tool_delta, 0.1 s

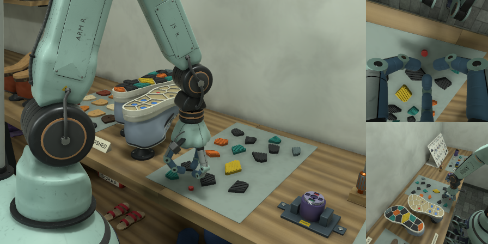R 17 495 785, -1 100 1, -57 -1 82, 23, tips 0 -19 133, 17 9 132, -17 10 133. Base. Camera 542, 0 41 91, 100 0 0

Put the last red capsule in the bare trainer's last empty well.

R502493525501500502501t500500500i500500500m500500500 B500500500
